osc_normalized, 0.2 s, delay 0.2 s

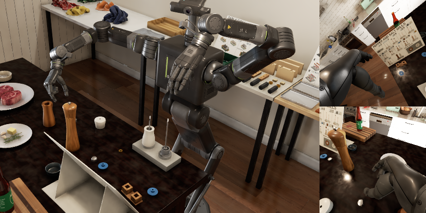R 462 -399 168, -7 50 -87, 99 13 0, 37, tips 15 11 124, 15 83 125, 6 44 74, -10 41 65, -22 39 60. L 397 276 492, 0 0 -100, -100 0 0, 96, tips 15 12 123, 21 -106 124, 4 -106 125, -13 -107 122, -28 -104 102. Base. Camera 1269 932 1056, -65 -56 -52, -68 73 7

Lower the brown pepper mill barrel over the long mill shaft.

[0.042, -0.125, -0.030, -0.007, -0.003, -0.044, 0.23, 0.000, 0.000, 0.000, 0.000, 0.000, 0.000, 0.000, 0.000, 0.000, 0.000, 0.000, 0.000, 0.000, 0.000, 0.000, 0.000, 0.000, 0.000, 0.000, 0.000, 0.000, -1.00, 0.000, 0.000, 0.000, 0.000, 0.000, 0.000, 0.000, 0.000, 0.000, 0.000, 0.000, 0.000, 0.000, 0.000, 0.000, 0.000, 0.000, 0.000]
